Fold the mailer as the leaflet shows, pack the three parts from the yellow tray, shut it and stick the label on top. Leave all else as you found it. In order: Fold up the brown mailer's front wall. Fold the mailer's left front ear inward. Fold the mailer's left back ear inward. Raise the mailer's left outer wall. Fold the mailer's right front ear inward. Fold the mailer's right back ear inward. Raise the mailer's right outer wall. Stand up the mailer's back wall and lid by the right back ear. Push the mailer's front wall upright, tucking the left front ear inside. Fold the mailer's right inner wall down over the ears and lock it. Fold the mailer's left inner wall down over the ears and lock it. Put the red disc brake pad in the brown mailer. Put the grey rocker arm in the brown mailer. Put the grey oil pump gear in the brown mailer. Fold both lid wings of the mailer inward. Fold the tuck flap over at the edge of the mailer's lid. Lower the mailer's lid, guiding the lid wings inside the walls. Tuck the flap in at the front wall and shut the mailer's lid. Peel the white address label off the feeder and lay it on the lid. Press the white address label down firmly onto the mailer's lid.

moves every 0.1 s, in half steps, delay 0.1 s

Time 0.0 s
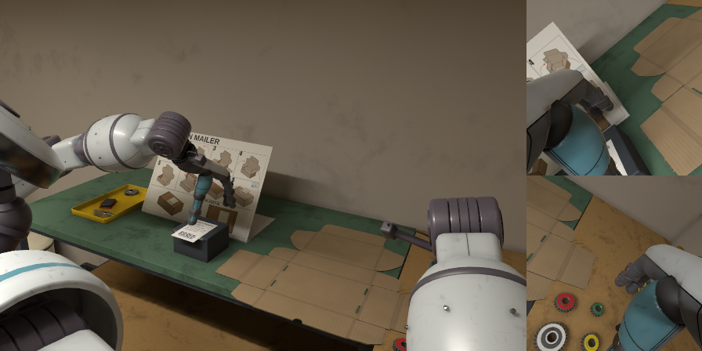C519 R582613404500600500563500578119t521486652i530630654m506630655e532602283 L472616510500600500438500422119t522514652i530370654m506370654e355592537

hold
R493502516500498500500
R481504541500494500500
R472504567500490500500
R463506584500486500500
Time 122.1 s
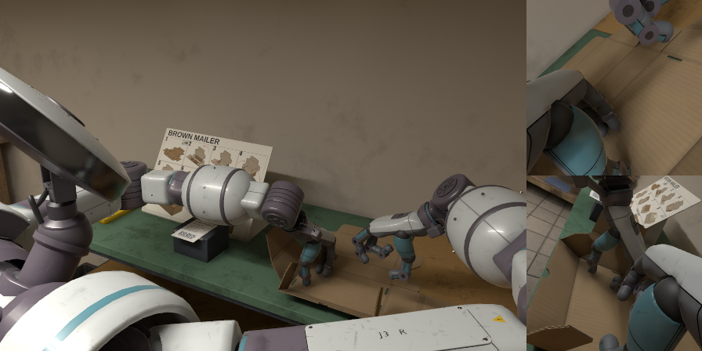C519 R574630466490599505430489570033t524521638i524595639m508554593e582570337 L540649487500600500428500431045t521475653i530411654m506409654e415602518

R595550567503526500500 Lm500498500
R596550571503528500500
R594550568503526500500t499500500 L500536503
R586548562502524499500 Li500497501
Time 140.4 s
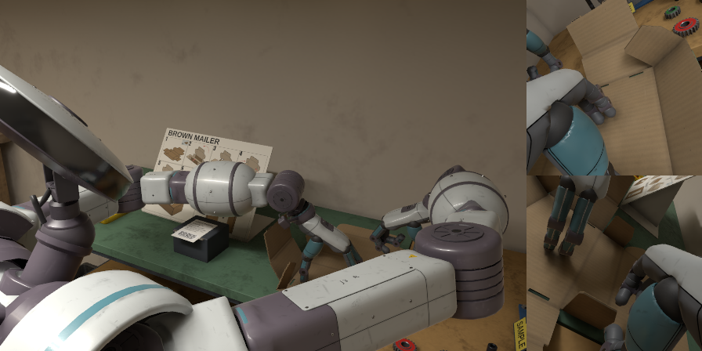C519 R595641501503600506414500552016t524532633i526584635m508554593e574579387 L547649484501600500401501512096t521501653i530384654m506384654e412605518

hold
R499498498
R497498497
Lm500499500
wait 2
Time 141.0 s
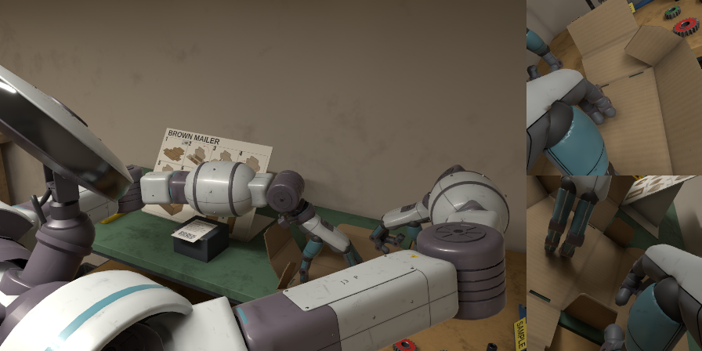C519 R595641501503600506414500552016t524532633i526584635m508554593e575579386 L547649484501600500401501512096t521501653i530384654m506384654e412605518

L500506500
L500512500
L500518500
L500524500t500499500
R501502502 L500530500
L498534501
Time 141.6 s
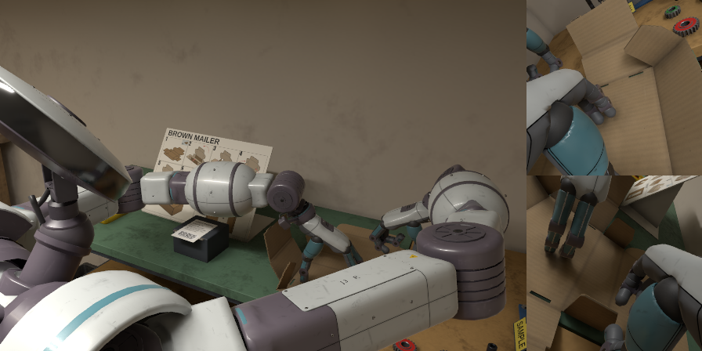C519 R594641501503600506414500552016t524532633i526584635m508554593e575579386 L547649484501600501401501512097t521501653i530384654m506384654e412605518

L498536501
L498538501t501498500
Lm501498502
L498540501
Lt501497501
hold
Lt502496501m501498502
hold
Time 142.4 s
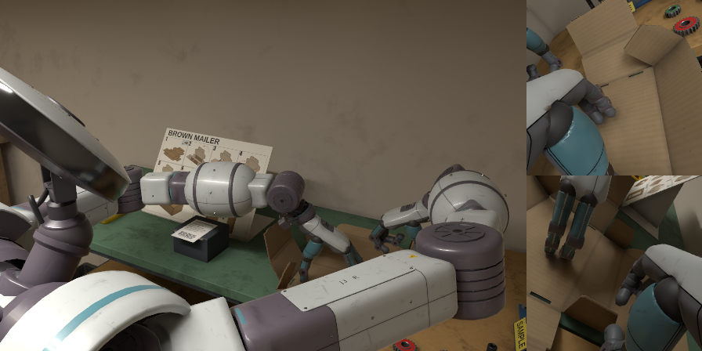C519 R594640501503600506414500552016t524532633i526584635m508554593e575579386 L547649484501600501401501512097t521501653i530384654m506384654e412605518

L498542501t502496501
hold
Lm501498502
R505510503 Lt502496501
R504520502
R504528502t500501500 Lm501497502
R504530502t500503499i500497499m500500498 Lt502496501
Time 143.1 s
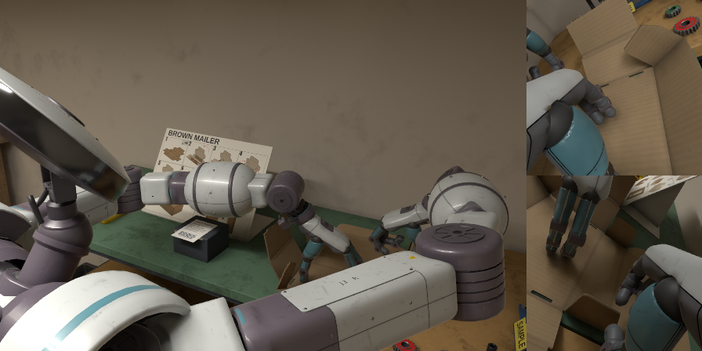C519 R594642500503600506414500552016t524532633i526584635m508554593e575579386 L547649484501600501401501512097t521501653i530384654m506384654e412605518

R505528503t499500500i500500501m500501500
R504528502t500503499i500497499m500500499
R504524502t500500501i500500501m500500501 Lt503495501
hold
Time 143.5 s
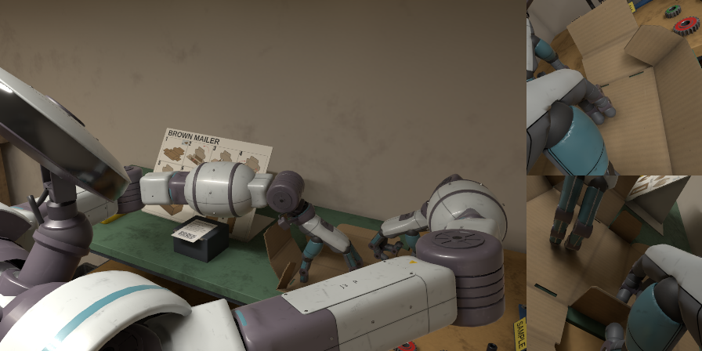C519 R594647500503600506414500552013t524535632i526582634m508554592e575582386 L547649484501600501401501512097t521501653i530384654m506384655e412605518

hold
Rt500501500i500498500
R505506503t500504500i501495500
Ri501495500
Rt500503500i501495500 Lt503495500
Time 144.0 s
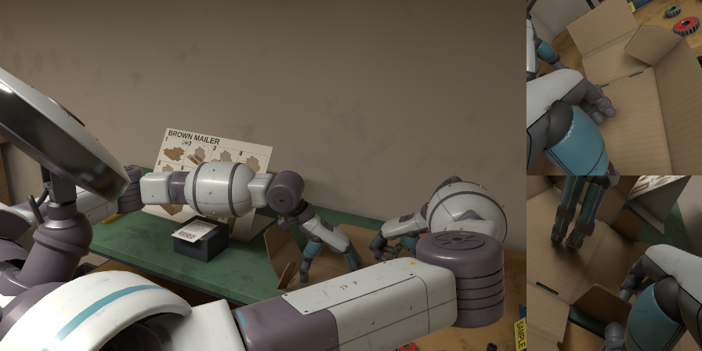C519 R594648500503600506414500552011t524536633i526580635m508554593e575582386 L547649484501600501401501512096t521501654i530384654m506384655e412605518

Rt500502500i500495500
Rt500502500i500495500
Rt500502500i501495500 Lm500497501
Rt500503500i501495500
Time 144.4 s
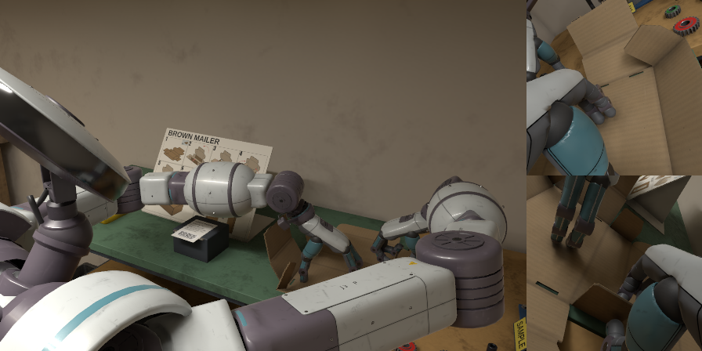C519 R594648500503600506414500552004t524539633i527574636m508554593e575582386 L547649484502600501401501512097t521501653i530384654m506384655e412605518

Rt500504500i501495500
Rt500505500i500495500
Rt500504500i500496500 Lt503494501m500497502
Rt500504500
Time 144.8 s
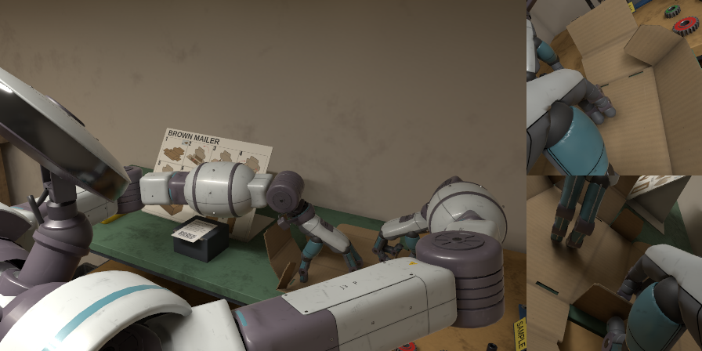C519 R594648500503600506414500552000t524543633i528567636m508554593e575582386 L547649484501600501401501512097t521501653i530384654m506383654e412605518

Rt500501499i500498499
Rt500505497i501494496m500500497 Lt503494502
Rt501508495i502491494m500499496
Rt501510495i502490494m500500496
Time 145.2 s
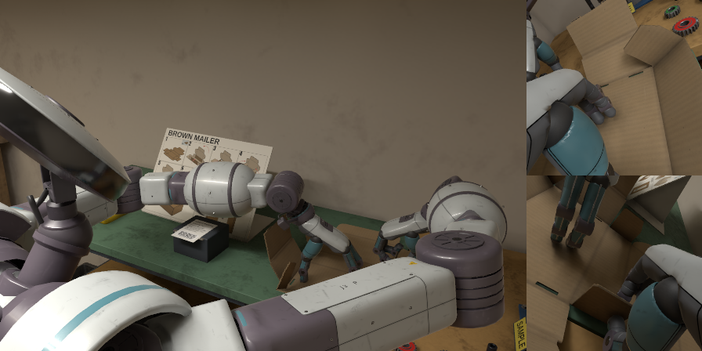C519 R594648500503600506414500552000t524545633i528566636m508554592e575582386 L547649484501600501401501512097t521501653i530384654m506383655e412605518

Rt501510495i502489494m500500496
Rm500500496
Rm500500496
Rm500500496 Lt501497500i500502500m501500500
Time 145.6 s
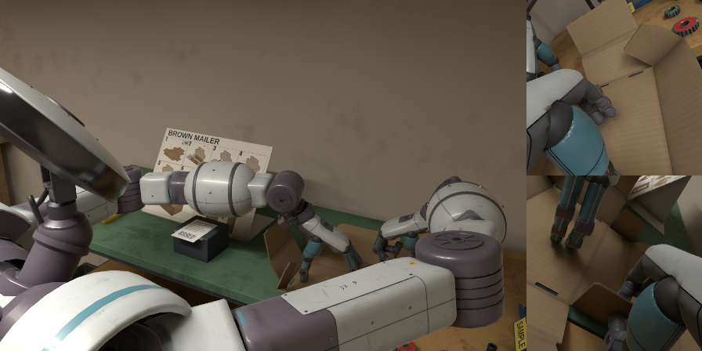C519 R594648500503600506414500552000t524547633i528565636m509554586e575582386 L547649484501600501401501512096t521500654i530384654m506383655e412605518

Lt501494501i500505501m500502500
Rm500500496 Lt501489501i500507501m500504500
Lt501491501i500504501
Lt501493501i500502501m500502501
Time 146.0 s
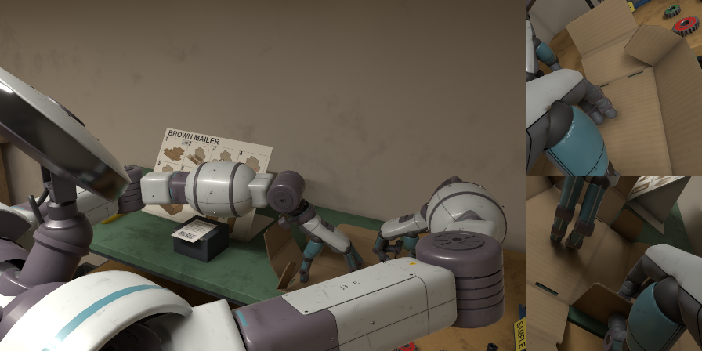C519 R594648500503600506414499552000t524547633i528565636m509554582e575582386 L547649484501600501401501512095t521501654i530387655m505384654e412605518

Rm500501498 Li500502500
hold
R507504502 Lt501491501i500504500m501503501
R506498498502500499500 Li500503501
R501488492503500497500 Lt501493501i500502501m501502501
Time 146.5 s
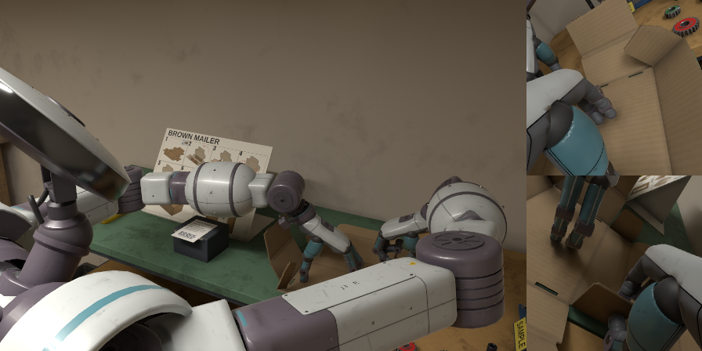C519 R594648500503600506414499552000t524547633i528565636m509555579e575582386 L547649484501600501401501512095t520501653i529387655m505384654e412605518

R499480486505500496500 Lt501494500i500501500
R495476481505500496500 Lt501492501i500502500
R491476476506500498500 Lt501490501i500504500m500503500
R489476470507500497500 Lt501492501i500502500m500502500
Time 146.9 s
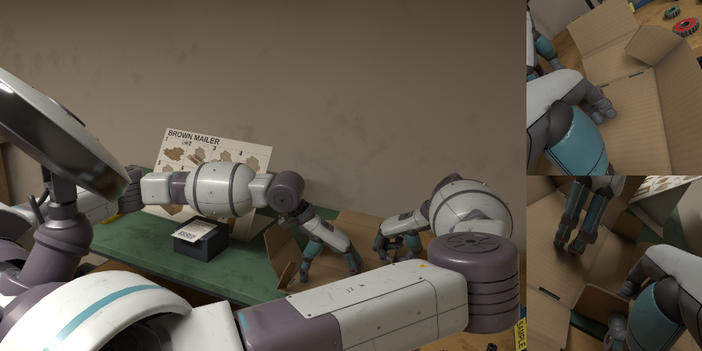C519 R593644498506599510414500551000t524547633i528566636m509555579e577580379 L547649484501600500401501512095t520501653i530387655m506384654e412605518

R487478464507500497500 Lt501494501i500501500m500501501
R484482464507500497500 Lt501495501i500499500
R484488464507500497500i503488492 Lt501496501
R484494464507500497500 Lt501497501m500500501
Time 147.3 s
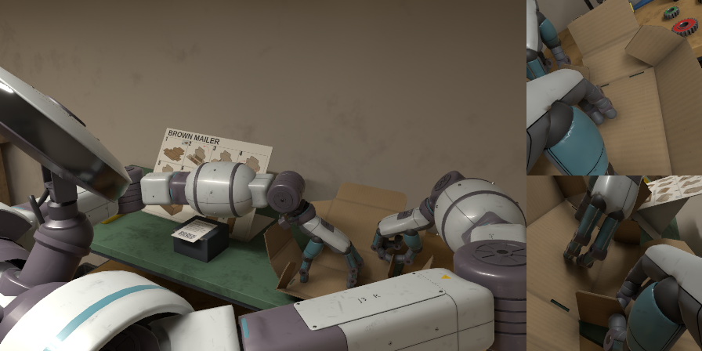C519 R590640492509599515414500551000t524547633i528565636m509555579e580577367 L547649483501600500401501512096t520501653i530387655m506384654e412605518

R485500466506500498500 Lt501498500i500498500
R485504469505500496500
R487508472503500497500 Lt501497500i500499500
R488510476504500499500
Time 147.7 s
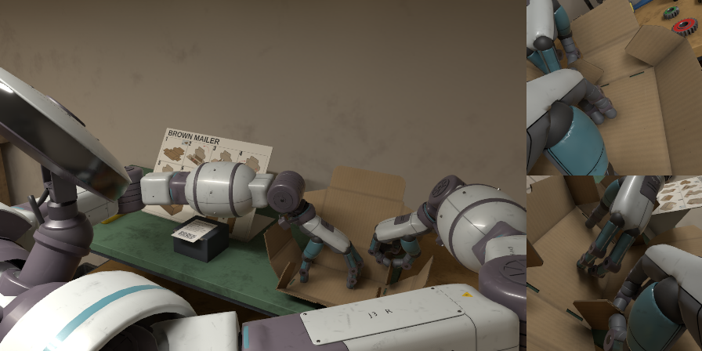C519 R586639484512597520414500552000t524547633i528565636m509555579e582576355 L547649483501600500401501512096t520501653i530387655m506384654e412605518

R492510481504500499500 Li499498500
R495510484 Lt501498501
R497508490502500499500
R499508496
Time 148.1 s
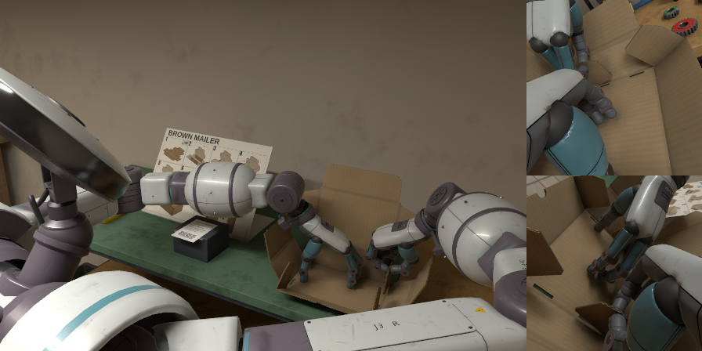C519 R584640480514596523414500552000t524547633i528565636m509555579e583576348 L547649483501600500401501512096t520501653i530387655m506384654e412605518

hold
hold
R503504500t502508496m500501500 Lt501497501i500499500
Lm500501501
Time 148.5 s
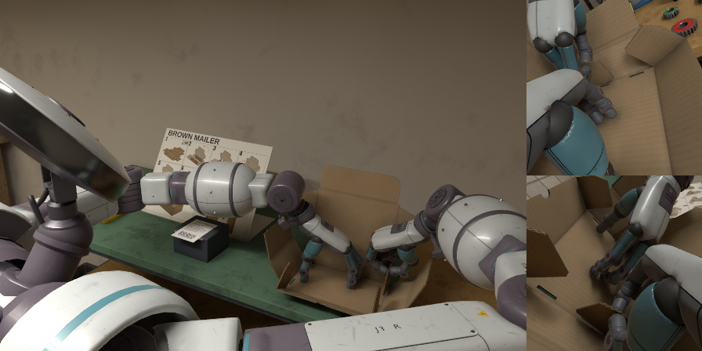C519 R584640479514596524414500552000t524547633i528565636m509555579e583576347 L547649483501600500401501512095t520501653i530387655m506384654e412605518

Lt501496501
R503504500 Lt501498500i500498500m500500501
Lt501500500i500496500m500498501
Lt501502500i499494500m500497501
Lt501503500m500496501
Li500496499m499496501
